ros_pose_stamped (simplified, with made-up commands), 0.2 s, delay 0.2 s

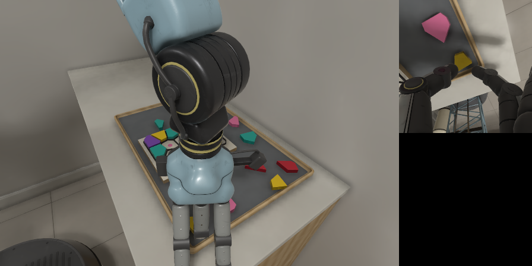R 613 -254 74, 0 0 -100, -39 -92 0, 23, tips 0 -25 176, 30 119 162, 0 21 178, -30 122 160. Camera 508 -448 444, 37 70 -62, 89 -45 2
pose: {position: {x: 0.6130, y: -0.2538, z: 0.0739}, orientation: {x: -0.980, y: 0.201, z: -0.002, w: 0.002}}
gripper: {position: 0.0229}
thumb: {thumb_x: 0.0000, thumb_y: -0.0251, thumb_z: 0.1758}
index: {index_x: 0.0303, index_y: 0.1191, index_z: 0.1618}
middle: {middle_x: 0.0000, middle_y: 0.0211, middle_z: 0.1777}
ring: {ring_x: -0.0303, ring_y: 0.1220, ring_z: 0.1595}

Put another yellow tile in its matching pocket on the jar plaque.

pose: {position: {x: 0.6132, y: -0.2537, z: 0.0650}, orientation: {x: -0.980, y: 0.201, z: -0.002, w: 0.001}}
gripper: {position: 0.0241}
thumb: {thumb_x: 0.0000, thumb_y: -0.0249, thumb_z: 0.1760}
index: {index_x: 0.0303, index_y: 0.1250, index_z: 0.1567}
middle: {middle_x: 0.0000, middle_y: 0.0225, middle_z: 0.1780}
ring: {ring_x: -0.0303, ring_y: 0.1239, ring_z: 0.1575}
